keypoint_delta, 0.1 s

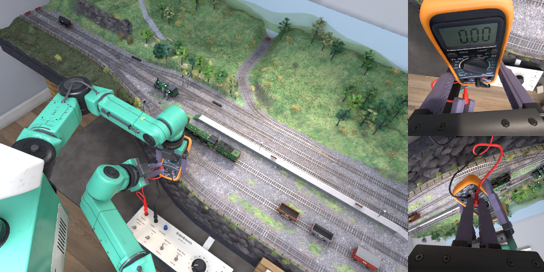R -68 790 506, 49 63 60, -46 -40 79, 8. L -31 830 539, 0 100 0, 94 0 -34, 69. Camera 936, 7 77 63, 100 -9 0

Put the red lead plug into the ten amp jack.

R499508507498497504507502492 L500499499491501504510501498
